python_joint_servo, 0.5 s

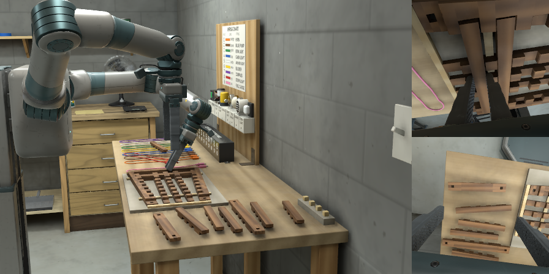R joints -11 120 18 123 -63 78 -142, 429 -423 263, 0 0 -100, 0 100 0, 128. L joints 92 28 -107 96 -63 86 63, 492 121 48, -50 -1 -87, 1 -100 0, 21. Torso joints 712. Base. Camera 237 -1828 550, 20 96 -19, 98 -21 -1
right.servo_j([-0.201, 2.098, 0.310, 2.152, -1.092, 1.354, -2.477])
right.gripper.move(0.128)
left.servo_j([1.598, 0.483, -1.867, 1.668, -1.091, 1.502, 1.100])
left.gripper.move(0.021)
torso.move(0.712)
base.move(0.000, 0.000, 0.000)

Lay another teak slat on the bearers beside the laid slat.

right.servo_j([-0.203, 2.099, 0.311, 2.151, -1.092, 1.353, -2.478])
left.servo_j([1.584, 0.480, -1.872, 1.658, -1.103, 1.494, 1.092])
left.gripper.move(0.000)
